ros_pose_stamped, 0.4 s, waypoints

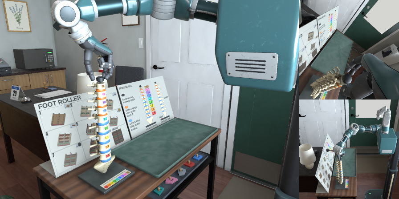R 511 144 403, -1 1 -100, -10 -99 -1, 33, tips 15 23 124, 24 71 125, 6 72 125, -10 40 64, -21 40 58. Base. Camera -90 606 522, 61 -75 -27, -78 -63 -1
pose: {position: {x: 0.5110, y: 0.1441, z: 0.4033}, orientation: {x: -0.999, y: 0.052, z: 0.004, w: 0.003}}
gripper: {position: 0.0333}
thumb: {thumb_x: 0.0146, thumb_y: 0.0229, thumb_z: 0.1239}
index: {index_x: 0.0238, index_y: 0.0708, index_z: 0.1251}
middle: {middle_x: 0.0060, middle_y: 0.0716, middle_z: 0.1251}
ring: {ring_x: -0.0097, ring_y: 0.0403, ring_z: 0.0640}
little: {little_x: -0.0214, little_y: 0.0395, little_z: 0.0578}
base: {forward: 0.0000, left: 0.0000, turn_left: 0.000}

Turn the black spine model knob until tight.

pose: {position: {x: 0.5112, y: 0.1415, z: 0.4038}, orientation: {x: -0.956, y: -0.294, z: 0.003, w: 0.004}}
gripper: {position: 0.0335}
thumb: {thumb_x: 0.0148, thumb_y: 0.0227, thumb_z: 0.1239}
index: {index_x: 0.0238, index_y: 0.0709, index_z: 0.1250}
middle: {middle_x: 0.0060, middle_y: 0.0718, middle_z: 0.1246}
ring: {ring_x: -0.0097, ring_y: 0.0406, ring_z: 0.0657}
little: {little_x: -0.0213, little_y: 0.0389, little_z: 0.0593}
base: {forward: 0.0001, left: 0.0000, turn_left: 0.000}
